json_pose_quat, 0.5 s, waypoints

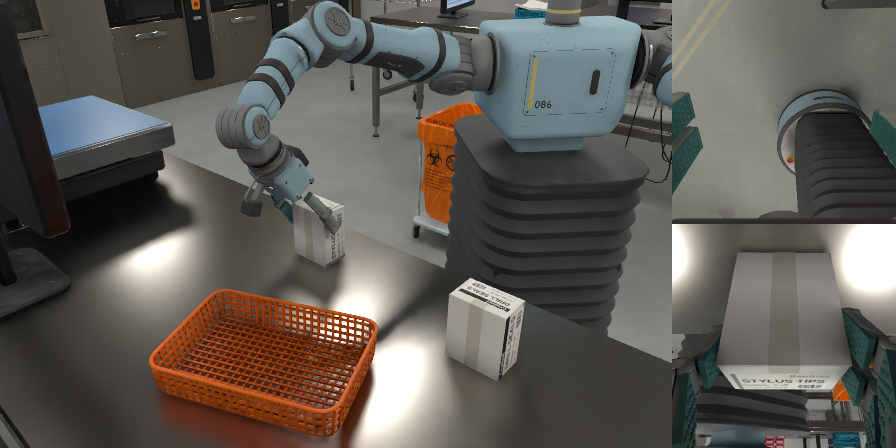R 281 -486 82, -38 39 -84, -71 -70 0, 77. L 552 212 0, 0 0 -100, 0 -100 0, 120. Camera 1148 -455 529, -88 1 -47, 3 100 -3
{"right": {"position": [0.281, -0.486, 0.082], "rotation": [0.110, -0.884, 0.371, 0.260], "gripper": 0.077}, "left": {"position": [0.552, 0.212, 0.000], "rotation": [0.000, -1.000, 0.000, 0.000], "gripper": 0.120}}

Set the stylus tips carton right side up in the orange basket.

{"right": {"position": [0.336, -0.494, 0.157], "rotation": [0.077, -0.954, 0.290, -0.005], "gripper": 0.069}, "left": {"position": [0.552, 0.212, 0.001]}}
